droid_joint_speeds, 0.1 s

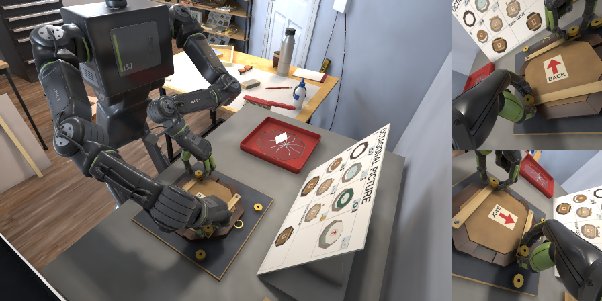R joints 66 19 -46 37 85 -88 -85, 599 -180 54, 0 1 -100, -5 100 1, 28, tips 15 25 125, 24 68 126, 6 68 126, -10 40 66, -21 39 59. L joints 57 -1 -80 95 20 -114 103, 436 -63 54, 1 0 -100, -90 -44 0, 28, tips 15 -25 124, 24 -68 125, 6 -69 125, -10 -40 66, -21 -39 60. Torso joints 461. Base. Camera 879 -453 632, -50 59 -64, 74 67 4

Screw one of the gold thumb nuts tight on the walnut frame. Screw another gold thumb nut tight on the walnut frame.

[0.01, -0.01, 0.00, -0.04, 0.00, 0.00, -0.03, 0.76, 0.007, 0.036, 0.000, -0.005, -0.030, 0.000, 0.010, -0.028, 0.000, 0.000, 0.000, 0.000, 0.000, 0.000, 0.000, 0.00, 0.00, 0.00, 0.00, 0.00, 0.00, 0.00, 0.73, 0.000, -0.020, 0.002, -0.010, 0.029, 0.000, 0.000, 0.025, 0.000, 0.000, 0.000, 0.000, 0.000, 0.000, 0.000, 0.000, 0.000, 0.000, 0.00]
